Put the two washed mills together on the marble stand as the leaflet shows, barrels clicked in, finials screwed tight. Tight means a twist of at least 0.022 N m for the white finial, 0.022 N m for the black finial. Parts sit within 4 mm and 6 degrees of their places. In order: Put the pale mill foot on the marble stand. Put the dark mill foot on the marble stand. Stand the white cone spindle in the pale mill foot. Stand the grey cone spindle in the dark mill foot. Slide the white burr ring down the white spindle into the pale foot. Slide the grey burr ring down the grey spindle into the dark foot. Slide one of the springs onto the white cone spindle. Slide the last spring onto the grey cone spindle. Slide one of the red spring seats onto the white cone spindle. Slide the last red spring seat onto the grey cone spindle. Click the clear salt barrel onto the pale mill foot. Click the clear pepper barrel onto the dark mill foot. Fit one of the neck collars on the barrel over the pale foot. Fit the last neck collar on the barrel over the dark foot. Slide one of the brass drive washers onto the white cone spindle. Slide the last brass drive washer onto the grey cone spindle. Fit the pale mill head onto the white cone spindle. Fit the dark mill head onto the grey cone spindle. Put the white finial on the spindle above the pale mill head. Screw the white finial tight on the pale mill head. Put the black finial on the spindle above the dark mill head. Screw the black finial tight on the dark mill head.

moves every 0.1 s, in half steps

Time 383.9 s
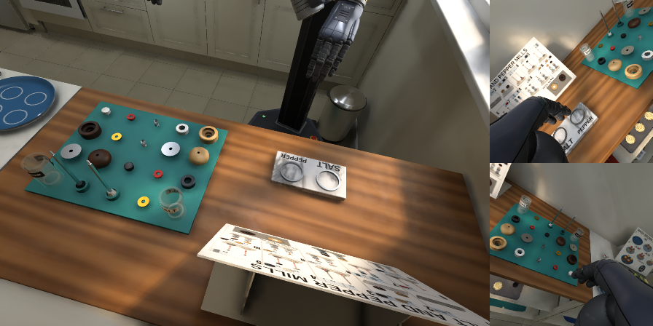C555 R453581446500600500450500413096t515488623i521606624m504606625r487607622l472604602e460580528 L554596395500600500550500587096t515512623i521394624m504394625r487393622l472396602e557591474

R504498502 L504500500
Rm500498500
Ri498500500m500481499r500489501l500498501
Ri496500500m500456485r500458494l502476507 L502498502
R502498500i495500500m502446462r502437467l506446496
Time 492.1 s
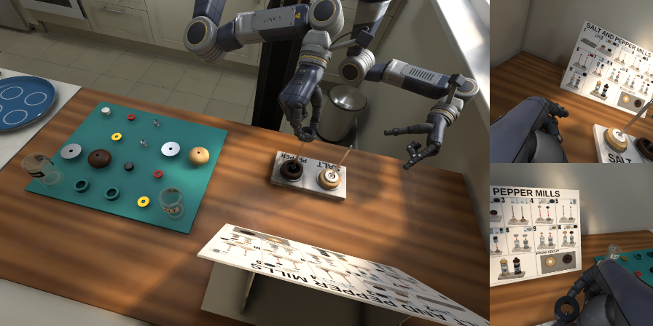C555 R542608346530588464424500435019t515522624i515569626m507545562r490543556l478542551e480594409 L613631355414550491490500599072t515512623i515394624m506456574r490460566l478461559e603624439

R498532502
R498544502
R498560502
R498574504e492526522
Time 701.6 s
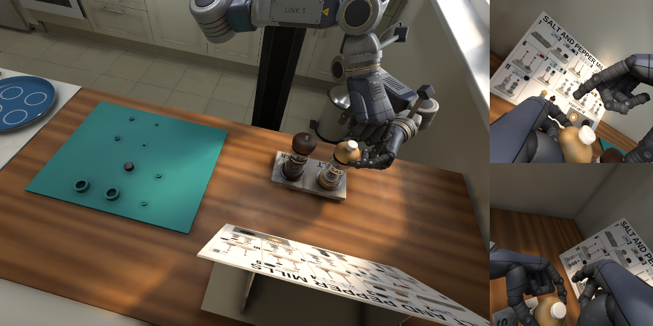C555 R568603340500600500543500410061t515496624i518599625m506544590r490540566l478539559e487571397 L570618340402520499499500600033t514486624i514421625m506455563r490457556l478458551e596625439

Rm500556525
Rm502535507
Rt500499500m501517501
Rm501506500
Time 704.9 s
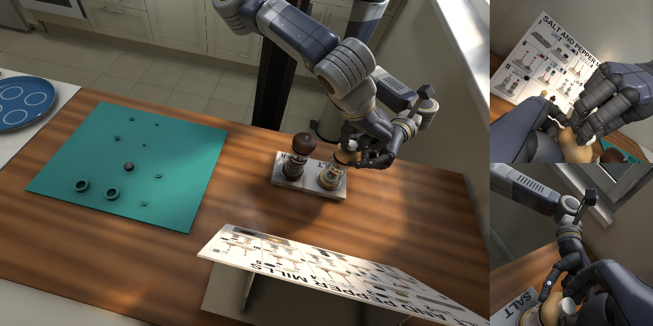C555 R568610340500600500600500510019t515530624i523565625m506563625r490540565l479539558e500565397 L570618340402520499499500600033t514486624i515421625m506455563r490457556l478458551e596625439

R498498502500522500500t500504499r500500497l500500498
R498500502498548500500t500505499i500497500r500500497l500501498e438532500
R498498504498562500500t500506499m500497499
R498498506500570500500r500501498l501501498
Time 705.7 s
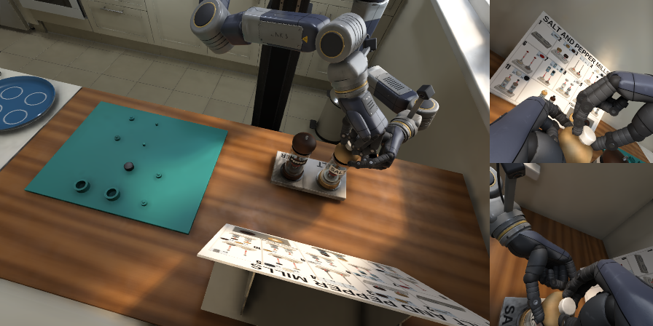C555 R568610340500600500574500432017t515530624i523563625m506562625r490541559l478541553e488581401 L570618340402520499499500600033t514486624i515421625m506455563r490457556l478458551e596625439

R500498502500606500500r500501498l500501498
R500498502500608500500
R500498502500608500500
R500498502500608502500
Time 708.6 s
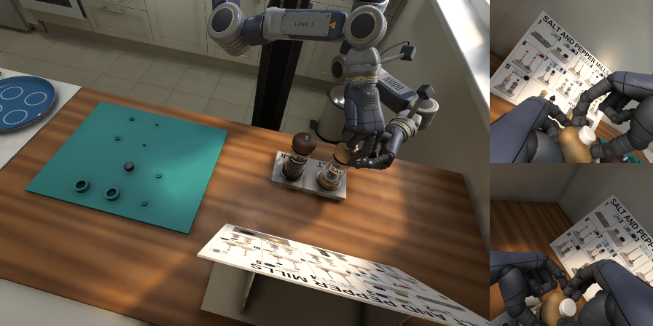C555 R568610340499600500530500405029t514524625i523569626m507569625r490540565l478540559e494583402 L569618340402520499499500600033t514486624i514421625m506455563r490457556l478458551e596625439

R498498502500398498500t501500500l501499501
R498498502502402498500e476482492
R498498500502404500500
R500498500500410500500
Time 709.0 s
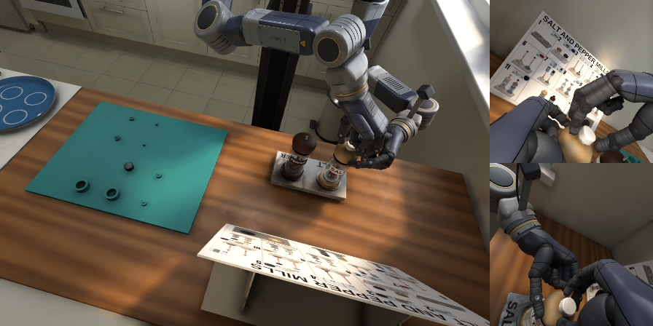C555 R567610340499600500587501450029t515524625i523569626m507569625r490540566l479539560e489580401 L569618340402521499499500600033t514486624i514421625m506455563r490457556l478458551e596625439

R500498502500422498500
R500496502500432498500
R498498502500436500500
R498498504500456500500
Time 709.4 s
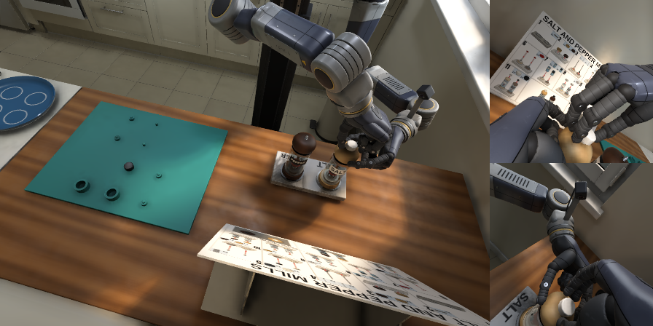C555 R568610339500600501600500502029t515524625i523569626m507569625r490540566l479539560e500570398 L570618340402520499499500600033t514486624i514421625m506455563r490457556l478458551e596625439

hold
hold
R496498504498500500500t500503500i500496500m500497500
Rt500506500i500494500m500495500
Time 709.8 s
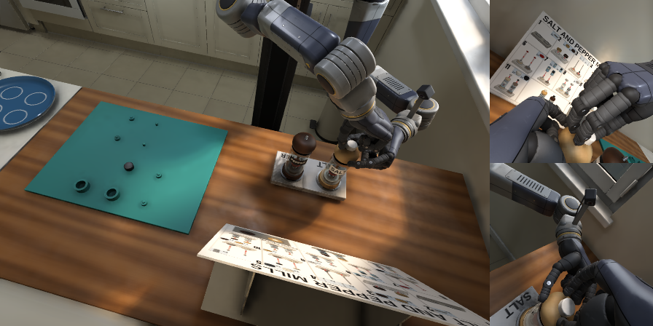C555 R568610340500600500600500510028t515525625i523568626m507569625r490540566l479539560e502568398 L570618340402521499499500600033t514486624i514421625m506455563r490457556l478458551e596625439

Ri500494500m500495500
Rt500505500i500496500m500495500
Rt500504499i500497499m500499499l500500499
Rt501508497i500496498m500498498r500500497l500500497
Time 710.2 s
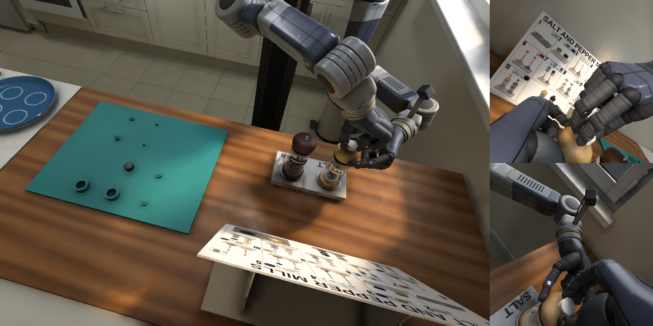C555 R568610340500600500600500510019t515529625i524564626m507563625r490540566l479539559e502568398 L570618340402520499499500600033t514486624i514421625m506455563r490457556l478458551e596625439

R498500504500502500500l501500497
R498500502500522500500t501509498i499494499m500496499r500500497
R498498502500546500500i499494499r500500497l501501498
R498498504500560500500l500500498
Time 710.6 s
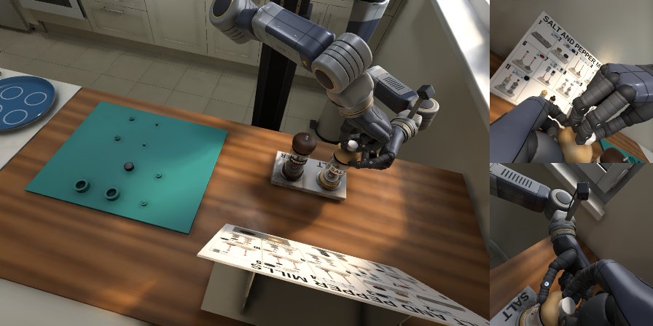C555 R568610339500600500600500498018t515530624i524563626m507563625r490540563l479539557e497573399 L570618340402520499499500600033t514486624i514421625m506455563r490457556l478458551e596625439

R500500506500570500500r500500497l500500498e462554516
R502500504500586500500r500500497l500500498e490566528
R500498502500598500500e512562532
R500498502500604500500t504509498r499501498l500501498
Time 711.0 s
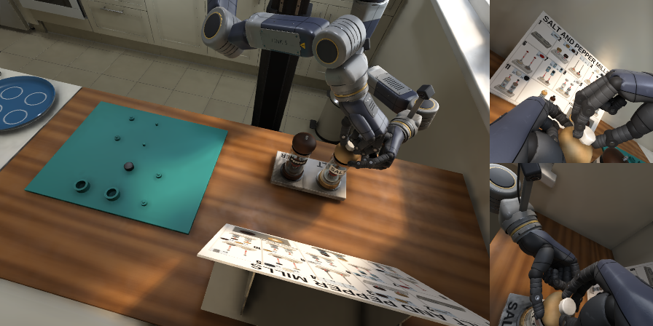C555 R568610340500600500583501444017t513530624i524562626m507563625r491540559l479540554e493586404 L570618340402521499499500600033t514486624i514421625m506455563r490457556l478458551e596625439

R500498502498606500500
R498498502498608500500
R498498500500608500500t506509497i499498499m499495498r500501499l500501499
R496498500500610500500 L500500502500500498500
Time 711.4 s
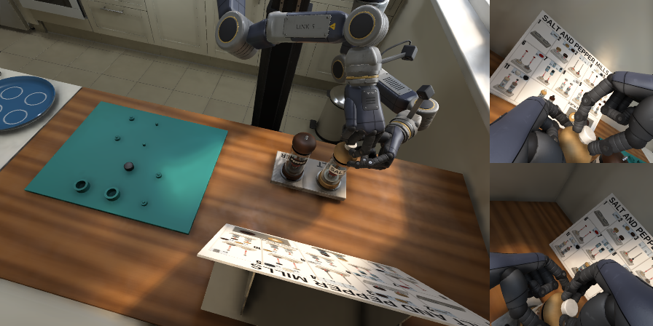C555 R568610340501600501509501400016t514531624i524560625m507564625r490541557l479541552e503586405 L569618340402520500500500600033t514486624i515421625m506455563r490457556l478458551e597625439

R496496500498606502500
R498496502498590502500t503507499r500501499
R498496502500576500500t504509498
R496496502500566500500r500501499
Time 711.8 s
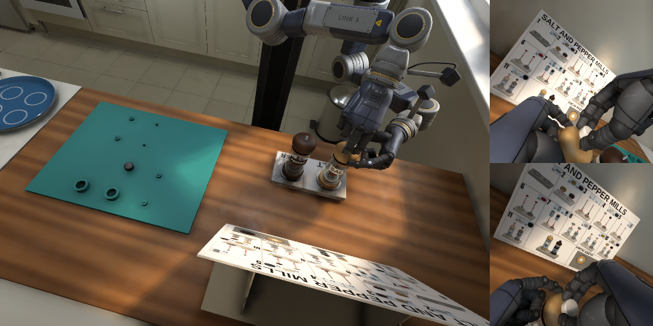C555 R568610340500600500449500414017t515530624i524560625m506564625r490542556l478541551e521575407 L569618340402521500500500600033t514486624i515421625m506455563r490457556l478458551e597625438

R496496504500538500500t502508498m500494498 L502500502500498500500
R496496504500512500500t501507498
hold
hold
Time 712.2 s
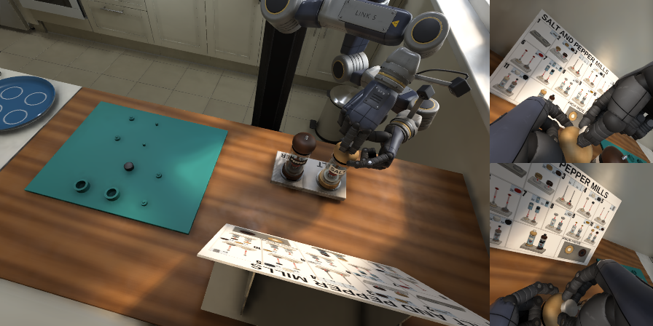C555 R568610340500600500430500429016t516531624i523561625m507564625r490542556l478541551e527570409 L569618340402521500500500600033t514486624i515421625m506455563r490457556l478458551e597625439

hold
Rt501506499i500499500m500496499
Rt500502500m500499500
Rt500499500i500501500m500501500
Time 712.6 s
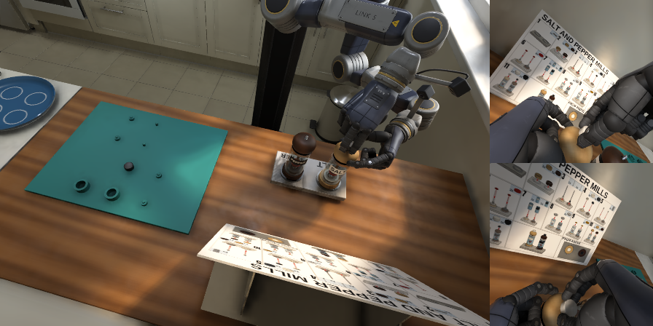C555 R568610340500600500430500429018t516530625i524561625m507565626r490542556l478541551e527570409 L569618340402521500500500600033t514486624i515421625m506455563r490457556l478458551e597625439

Rt500498500i500502500m500502500
Rt500497500i500504500m500504500
Rt500496500i500506500m500505500r500500501
Rt499495499i500507500m500505499r500498503l500499504
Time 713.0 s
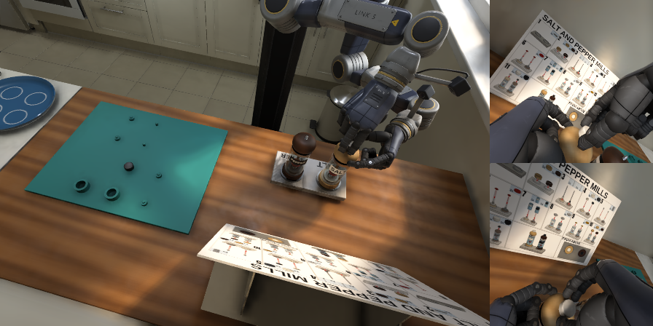C555 R568610340500600500430500429026t516526625i524565625m507569626r490542556l478541551e527570409 L569618340402521500500500600033t514486624i515421625m506455563r490457556l478458551e597625439

Rt499496500m500503500r500498506l500499503
Ri500503500r500499504l501497504
Rl501499504
R498496504r500500502l500500504
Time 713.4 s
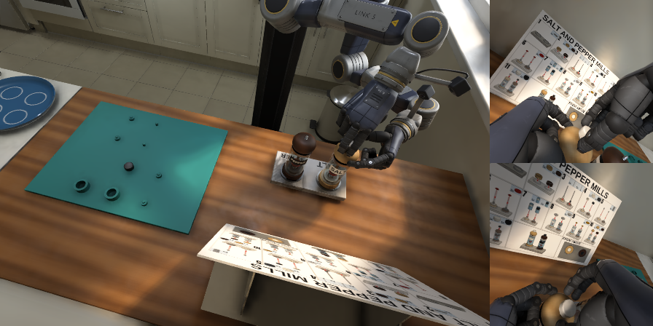C555 R568610340500600500430500429034t515522625i524571625m507572626r490541562l479539557e526570409 L569618340402521500500500600033t514486624i515421625m506455563r490457556l478458551e597625439

R498480504
R498464502r500500502l500500502
R498458502r500500502
R498464504r500500502 Lt502470494
